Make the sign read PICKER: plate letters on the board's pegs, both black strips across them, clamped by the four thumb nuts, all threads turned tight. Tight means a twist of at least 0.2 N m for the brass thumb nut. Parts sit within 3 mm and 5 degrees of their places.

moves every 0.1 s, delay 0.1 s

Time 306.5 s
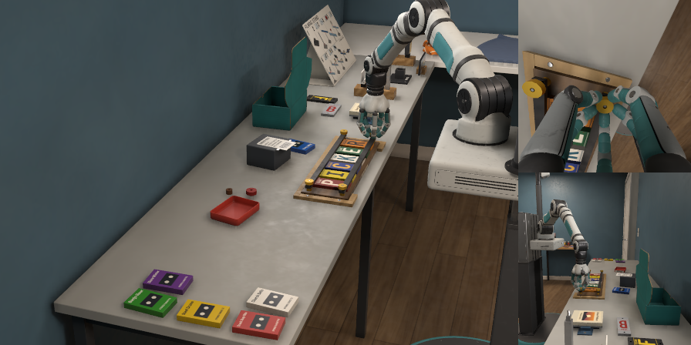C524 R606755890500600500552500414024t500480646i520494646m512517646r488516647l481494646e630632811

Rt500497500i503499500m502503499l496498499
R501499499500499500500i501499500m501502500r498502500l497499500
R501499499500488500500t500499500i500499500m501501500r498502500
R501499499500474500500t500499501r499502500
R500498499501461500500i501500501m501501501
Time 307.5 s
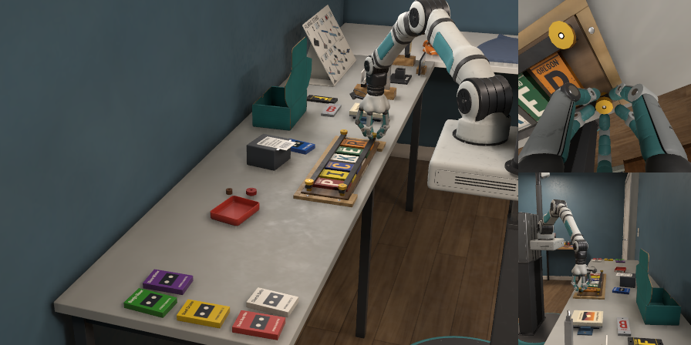C524 R607755891500600500599500511034t500475647i524493647m515520647r486520646l477493646e630632811

R501499499500448500500
R501499499500448500500
R500499498500449500500
R500498498500449500500
R500498499500448500500l499499501
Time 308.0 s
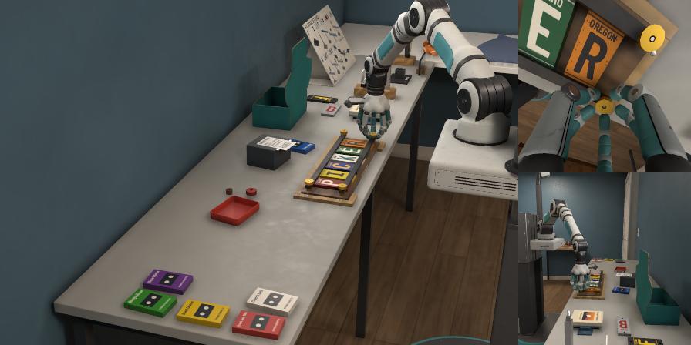C524 R607755890500600500555500583034t500475647i524493647m515520647r486520646l477493646e630632811

R501499499500448500500
R501499499501449500500
R501499499501449500500
R500498499500449500500
R500499499500448500500
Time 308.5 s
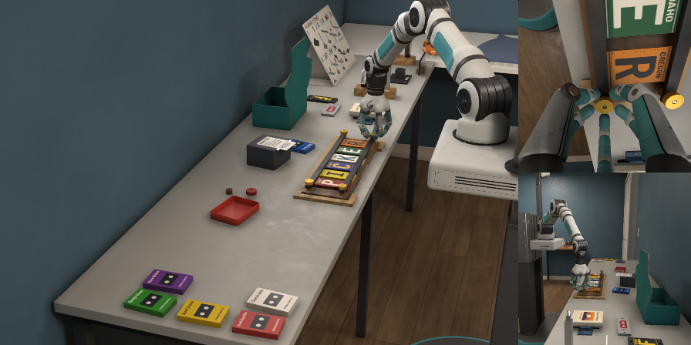C524 R607755890500600500462500592034t500475647i524493647m515520647r486520646l476492647e630632811

R501499499500448500500
R501499499500449499500
R500498499501449500500
R500499498500448500500
R501499499500448500500
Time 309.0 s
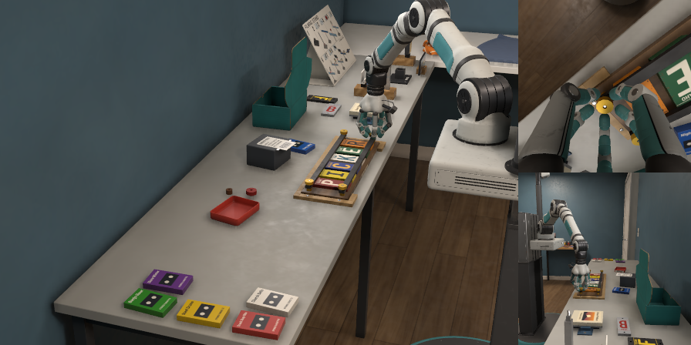C524 R607755890500600500402500520034t500475647i524493647m515520647r486520646l476492647e630632811

R501499499500449500500
R501498499501449500500
R500498499501449500500
R500498499500448500500
R500499499500448500500
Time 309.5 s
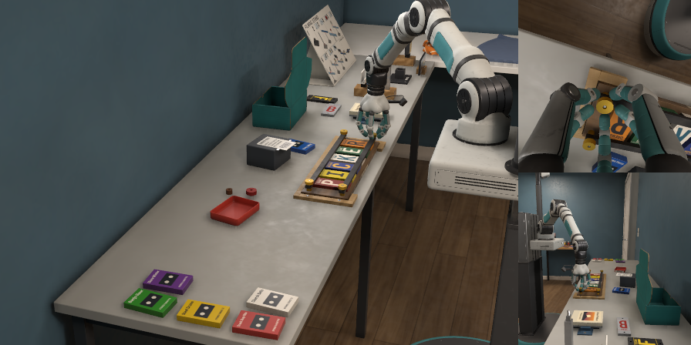C524 R607755891500600500428500430034t500475647i524493647m515520647r486520646l476492647e630632811

R501499499500449500500
R501499498501451500500t500502500i498500500m499499500r501499500l502501500
R501499498501467500500t500505500i495501500m497496500r503496500l505502500
R500499499500487500500t500505500i495501500
R500499500500496500500t500505500i495502500m497496500r503496500l505502500
